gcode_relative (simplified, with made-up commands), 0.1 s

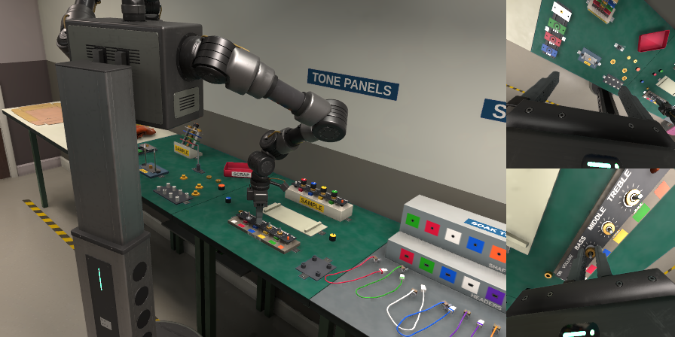R 277 -304 50, 0 0 -100, -86 -51 0, 18. L 564 386 521, 0 0 -100, 0 -100 0, 110. Base. Camera -902 -885 778, 82 43 -38, 47 -88 3

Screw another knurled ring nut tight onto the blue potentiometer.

T1 G91 G1 X-0.1 Y0.5 Z-0.8 A0.0 B0.0 C0.0 S0.0
